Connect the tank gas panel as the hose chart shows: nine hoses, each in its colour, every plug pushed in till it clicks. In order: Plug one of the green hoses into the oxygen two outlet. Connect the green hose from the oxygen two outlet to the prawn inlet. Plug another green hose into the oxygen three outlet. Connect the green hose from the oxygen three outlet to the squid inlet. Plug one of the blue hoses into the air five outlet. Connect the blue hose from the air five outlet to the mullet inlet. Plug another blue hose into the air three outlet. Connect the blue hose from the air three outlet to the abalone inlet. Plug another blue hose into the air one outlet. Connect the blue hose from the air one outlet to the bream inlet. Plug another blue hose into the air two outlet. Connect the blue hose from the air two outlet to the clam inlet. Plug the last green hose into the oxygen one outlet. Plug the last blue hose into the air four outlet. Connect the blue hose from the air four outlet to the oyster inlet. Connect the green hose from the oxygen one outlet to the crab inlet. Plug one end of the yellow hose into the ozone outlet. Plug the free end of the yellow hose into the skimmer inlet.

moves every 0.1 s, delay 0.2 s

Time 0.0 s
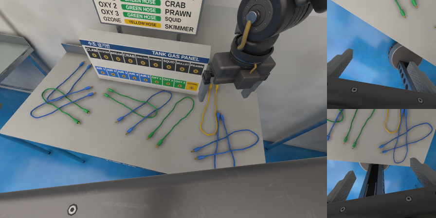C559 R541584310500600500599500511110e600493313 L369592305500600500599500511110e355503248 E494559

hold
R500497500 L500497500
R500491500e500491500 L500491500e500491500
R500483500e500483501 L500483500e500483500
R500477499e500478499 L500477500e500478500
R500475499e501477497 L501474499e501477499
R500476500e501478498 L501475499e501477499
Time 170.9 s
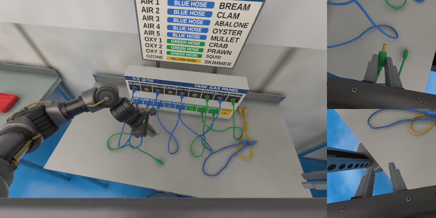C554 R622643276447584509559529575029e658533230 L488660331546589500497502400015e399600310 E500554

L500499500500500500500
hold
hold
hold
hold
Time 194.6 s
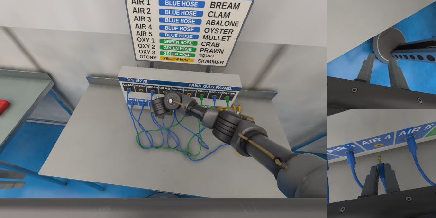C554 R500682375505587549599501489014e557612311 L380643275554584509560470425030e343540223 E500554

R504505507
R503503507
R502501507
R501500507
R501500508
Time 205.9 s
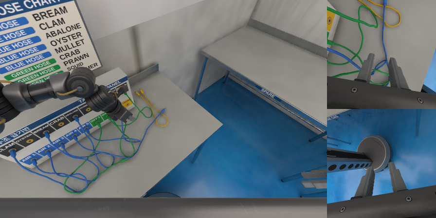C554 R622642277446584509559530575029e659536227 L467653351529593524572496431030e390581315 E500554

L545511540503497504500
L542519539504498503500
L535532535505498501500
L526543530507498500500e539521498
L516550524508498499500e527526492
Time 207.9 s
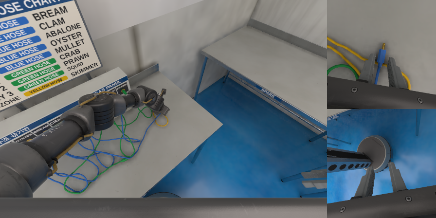C554 R621642277446584509559530575029e658536227 L499695386515590541580513442026e451600318 E500554

L499503502
hold
hold
L501500500500500500474
L500500500
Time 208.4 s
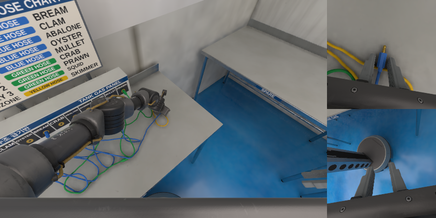C554 R622642277446584509559530575029e659536227 L499697387515590541580513442026e457601316 E500554

hold
hold
hold
hold
hold
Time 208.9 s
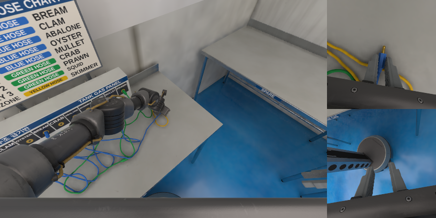C554 R622642277446584509559530575029e659536227 L499697387516590541580513442014e457601316 E500554

hold
L499485499499499500500
L499468497499498499500
L499453495497496497500e461477519
L500445493495494495500e467473517
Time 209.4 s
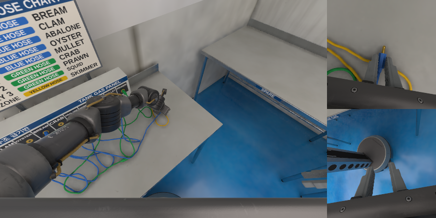C554 R621642277446584509559530575029e658536227 L499688386515590541582511444014e448598319 E500554

L499440491494492495500e472473514
L495441488495491495500e472477511
L483448482495489495500e464483506
L469458476496488495500e456489501
L457471473497488495500
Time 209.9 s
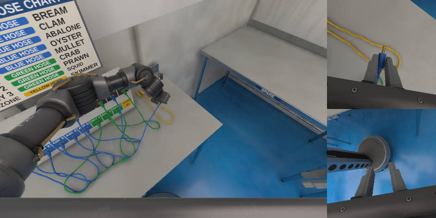C554 R621642277446584509559530575029e658536227 L496660380518592536590500457015e429586326 E500554

L450481471498488496500e446495491
L447489469498488497500e446490489
L448493468498489498500e447484488
L447494468499489498500e447486483
L447494468499489498500e448490478
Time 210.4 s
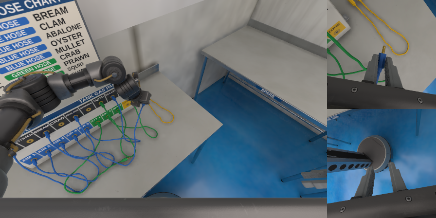C554 R622642277446584509559530575029e659536227 L470650364516591538597492477015e401582321 E500554

L447495468499488497500e450484476
L446495468499488497500e451484472
L446494469499489497500e452489465
L447494468499489498500e454492461
L447494468500489498500e455489456
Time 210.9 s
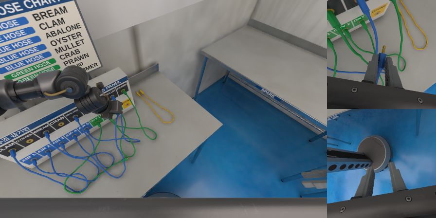C554 R622642277446584509559530575029e659536227 L442647347513591540599487499015e374575306 E500554

L447494469500489497500
L448494469500489497500
L447494468500488497500
L448494469501489497500
L448494469501489498500
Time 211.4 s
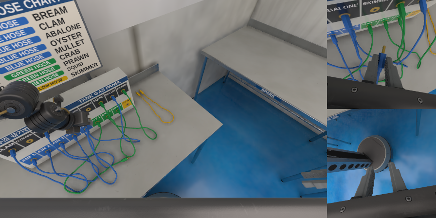C554 R622642277446584509559530575029e659536227 L413644330508590543596482520015e351568277 E500554

L448494470501489498500
L448494470501489498500
L447496470502487498500
L447500471503485499500
L451509477504482503500
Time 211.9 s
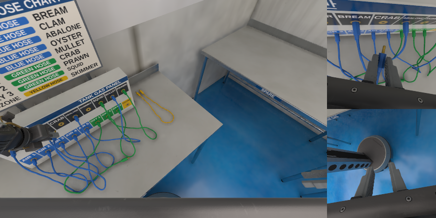C554 R622642277446584509559530575029e659536227 L384641313502589546589477540015e341553241 E500554

L458518484505480506500
L472523494504484505500
L485521502503492503500
L494513504501497502500
hold
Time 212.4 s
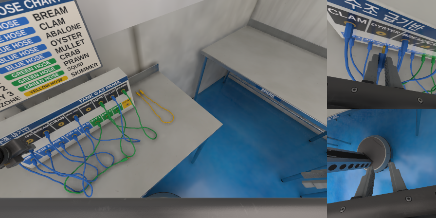C554 R622642277446584509559530575029e659536227 L365650306483585550576479562015e341550234 E500554

hold
hold
hold
hold
L500500501
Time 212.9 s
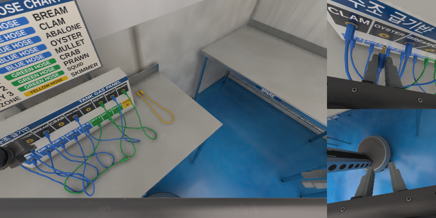C554 R622642277446584509559530575029e659536227 L365650307482584550575479563015e341551235 E500554

L500500501
hold
hold
L499504501496502496500
L497508502492503493500
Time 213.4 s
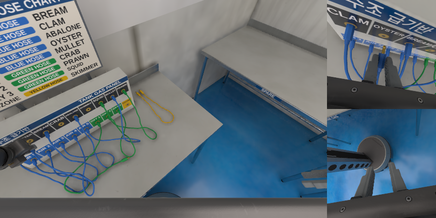C554 R622642277446584509559530575029e659536227 L365651307482585550575479563015e341551235 E500554

L494506504493502495500
L494502506497500498500
L495500506
L495499506
L494499507
